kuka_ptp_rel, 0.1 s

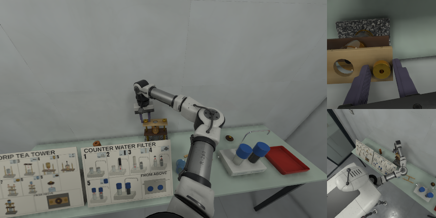R joints 31 100 -85 87 -80 95 -138, 784 128 248, -1 0 -100, -25 97 0, 35. Torso joints 670. Base. Camera 258 2 700, 82 2 -57, 2 -100 0

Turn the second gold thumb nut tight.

PTP_REL {A1 0.08, A2 -0.09, A3 0.05, A4 -0.03, A5 0.02, A6 -0.03, A7 -0.98}
GRIP(0.0)
